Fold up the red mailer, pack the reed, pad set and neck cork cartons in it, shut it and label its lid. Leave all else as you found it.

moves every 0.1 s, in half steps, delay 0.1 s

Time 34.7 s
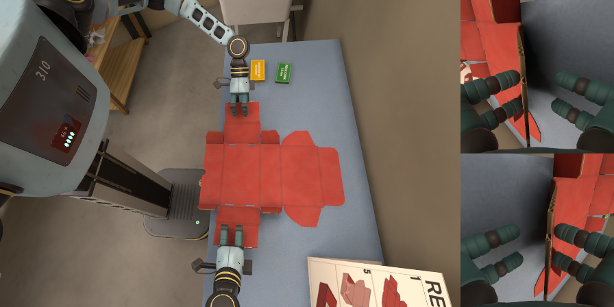C567 R480659258503570571503429570032t519476609i519524609m481524609r481476609e420577192 L485659356496571429504571570032t518524609i519476609m481476609r481524609e425587427

R499422533497500501500e500462493 L498422467503500499500
R500404536493500500500 L496404463506500499500
R499396530480500501500 L494396469520500499500
R497396522463500501500 L493396478537500499500
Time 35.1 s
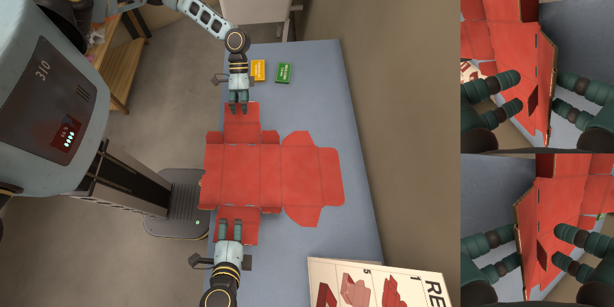C567 R480651262504571570503430571032t519476609i519524609m481524609r481476609e419572191 L485651353497571430504570571032t518524609i519476609m481476609r481524609e425584429

R498402513450500502500 L496402488550500498500
R500412507446500502500 L499412494554500498500
R501440503458500501500 L501440498540500498500
L500468500523500499500
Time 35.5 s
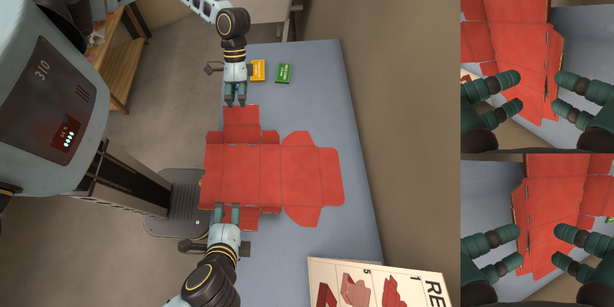C567 R480633265503586551504449586032t519476609i519524609m481524609r481476609e421563191 L484633350498586449505551586032t518524609i519476609m481476609r481524609e428577429

hold
R497496501
L497498498
hold
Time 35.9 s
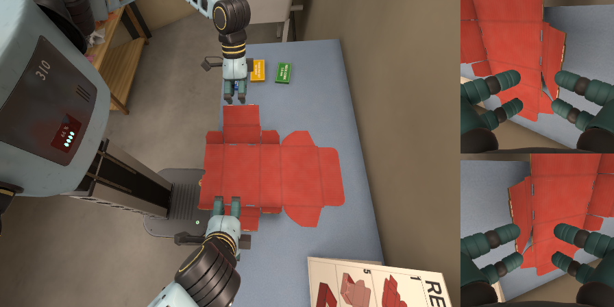C567 R480630265503591542504458591032t519476609i519524609m481524609r481476609e423560192 L484629350498591458505542590032t518524609i519476609m481476609r481524609e431576427

R500498510495486497500t500490507i500511508m500511508r500489508e521488515 L489502488507518493500
R505498528487460491500t500482518i500519520m500519520r500481520 L472508471519550479500e527502482
R511496544481436485500t500483519r500483519 L455514452530580467500e543502469
R513494555477420480500t500490512 L447516442537596460500
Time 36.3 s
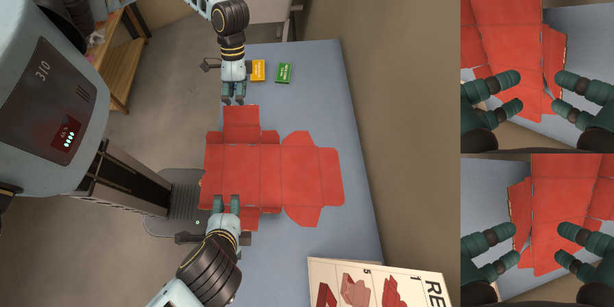C567 R480629266501592540497460592047t519468617i519531617m481531617r481468616e425559194 L483630348498592461514539591032t518524609i519476609m481476609r481524609e432577426

R515494559476416479500t500496505r500496505 L442518439539604457500
R513494560474414477500t500499501 L439516437540606455500
R513496560474414477500 L439516437540606455500
R513502560476414479500 L438518438540604455500
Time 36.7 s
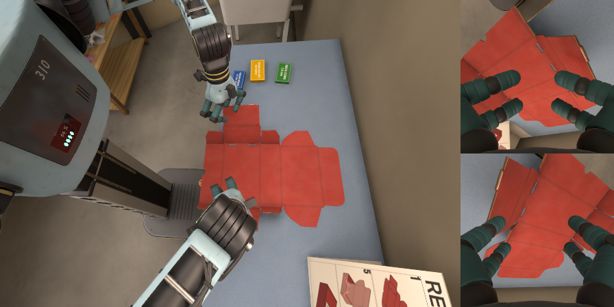C567 R483629275496596527452475584070t519457629i519543629m481543629r481457629e437555204 L474633339504598481568511572032t518524609i519476609m481476609r481524609e441578419

R512516557477416480500 L436526434540602455500e563512419
R510536553480418484500 L433538432540598455500e562516409
R508560544483428486500 L431558431533582455500
R505584532488440492500e536530561 L433580432523554460500
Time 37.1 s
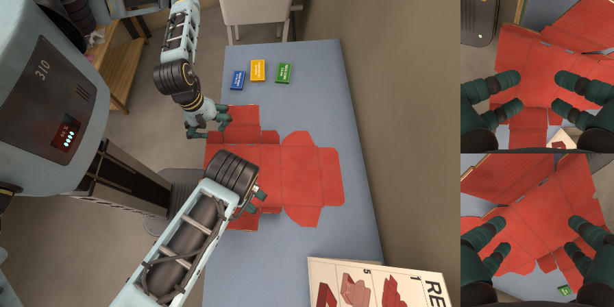C567 R485631284497599512416492554070t519457629i519543629m481543629r481457629e447555215 L465637329523597496595478521032t518524609i519476609m481476609r481524609e451580407

R504598522491450496500 L434600433510528464500
R501606516493456500500 L438612435502510465500
R503606514493460500500 L439618437498502467500
R503608514493460500500 L441620438497500469500
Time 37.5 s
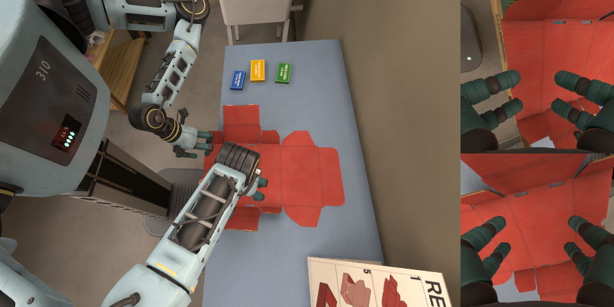C567 R486646288497600504403496525070t519457629i519543629m481543629r481457629e452561225 L455652318543590499590457495032t518524609i519476609m481476609r481524609e455590390

R501590513496468499500 L450598449496500473500
R497558508497480501500 L467562467
hold
hold
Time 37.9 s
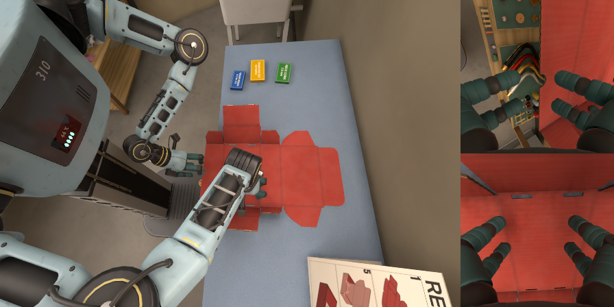C567 R487660290496600500400496507070t519457629i519543629m481543629r481457629e454570232 L448667310556583498583444495032t518524609i519476609m481476609r481524609e451603375

hold
hold
hold
hold
